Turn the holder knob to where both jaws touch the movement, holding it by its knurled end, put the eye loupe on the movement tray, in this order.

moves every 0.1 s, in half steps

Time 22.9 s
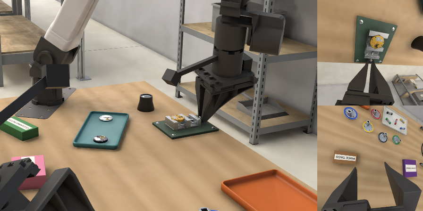C520 R481572351560579507564457436075 L522597488499599517452485587009

L536480466414508448500
L539472465408510442500
L539464465401512439500
L535456468398512435500
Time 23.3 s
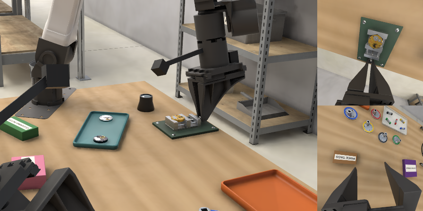C520 R481572351560579507564457436075 L522597487518596481452525584009

L531454473397510433500
L526460477403506440500
L519470485413502451500
L505488494437498470500
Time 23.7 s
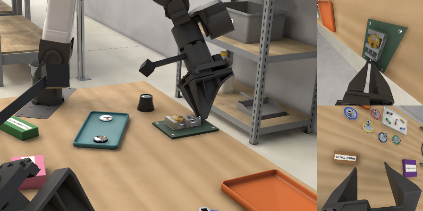C520 R481572351560579507564457436075 L523597487538574445462567564009

L495504502459496489508
L491508505
L490512506488496506500
L488514503493498505500
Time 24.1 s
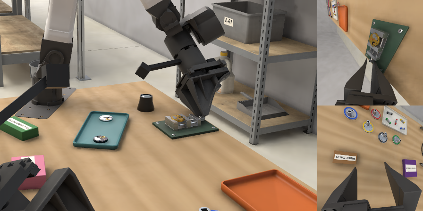C520 R481572351560579507564457436075 L523596487544561434466579551017

L489512504499498506500
L490502511506498505500
L490492520519498507500
L477496529541498522500
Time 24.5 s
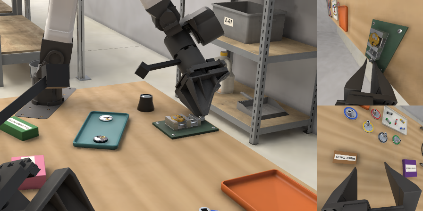C520 R481572351560579507564457436075 L523596488544563435465578552017

L462504537566498538500
L457510539588498553500
L451516537604498566500
L453514533607498567500
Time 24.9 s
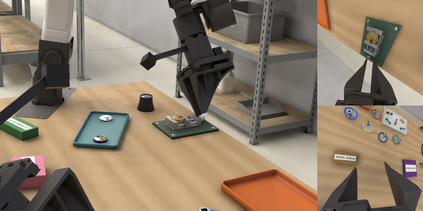C520 R481572351560579507564457436075 L522594489530587460455550574017

L460508532607498565500
L464508534602496560500
L464504534596496555500
L467498531587496549500
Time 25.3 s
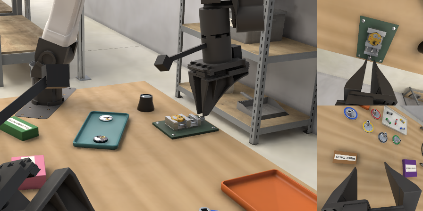C520 R481572351560579507564457436075 L522594488509600500451504587017

L471494528578498544504
L476492526572498539500
L481494522565498536500
L488498516555500529500
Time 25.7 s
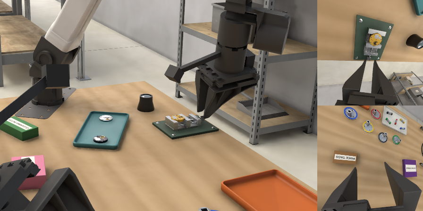C520 R481572351560579507564457436075 L522594488493595529454471584021

L493506510542500523500
L493518510531500515500
L493526510
L493524510513500506500
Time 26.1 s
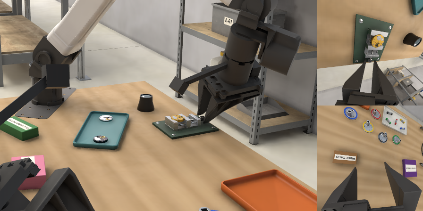C520 R481572351560579507564457436075 L522596489487590541456458580021

L495520506
hold
hold
L497518507507500503497
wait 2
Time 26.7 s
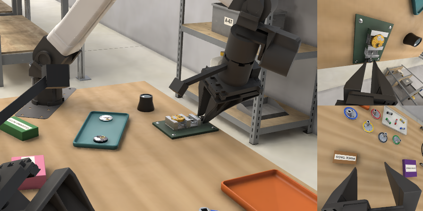C520 R481572351560579507564457436075 L522596489487590541457457579018

L496518505505500504497
hold
L496516505505500504497
hold
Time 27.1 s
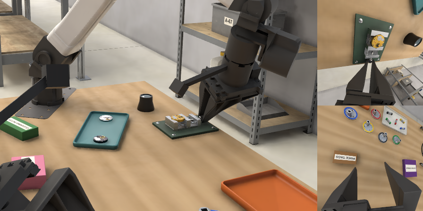C520 R481572351560579507564457436075 L522596489487590541457457579012

L496516505505500503497
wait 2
L497512505504500502500
L507504495489502495500
L518496486472504484500
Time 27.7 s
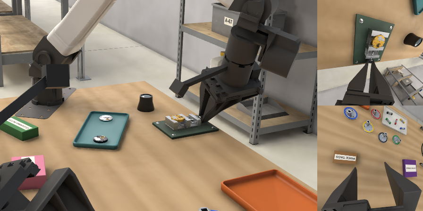C520 R481572351560579507564457436075 L522596489487590541456458580010

L524494478455504474500
L527494471440504467500
L530492470432506461500
L532488466425506457500
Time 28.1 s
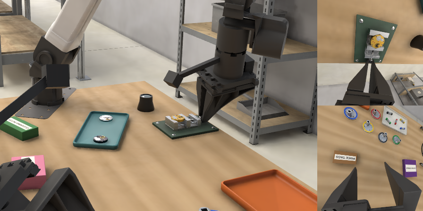C520 R481572351560579507564457436075 L522597489497598521453480586010

L534484466421508453500
L534476466414510448500
L535468464408510442500
L534460466401512439500
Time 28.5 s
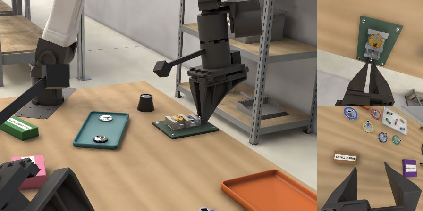C520 R481572351560579507564457436075 L522597488513599491451514586010

L533456469398512435500
L528452474398512435500
L523460480404508441500
L514472485414504452500
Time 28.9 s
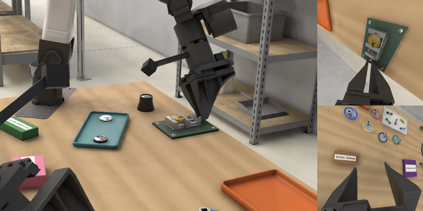C520 R481572351560579507564457436075 L523597487535581453458558569010

L502488492437500470500
L489502499460498487507
L487506500476498499500
L485512504
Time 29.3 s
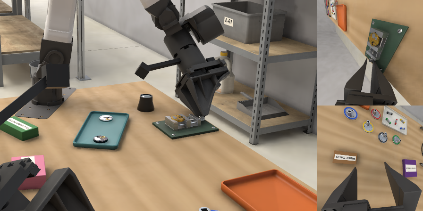C520 R481572351560579507564457436075 L523596487544562436466578552017

L489500508500500504500
L491490518514500507500
L476496526539498521500
L462504533564498538500
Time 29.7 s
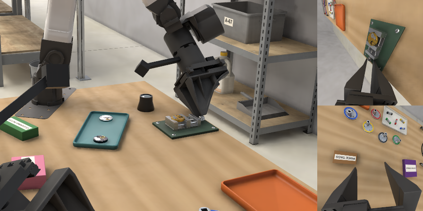C520 R481572351560579507564457436075 L522596489542567439462574556017

L458510536588498553500
L456516536602498565500
L458512536607498567500
L459510538607496565500
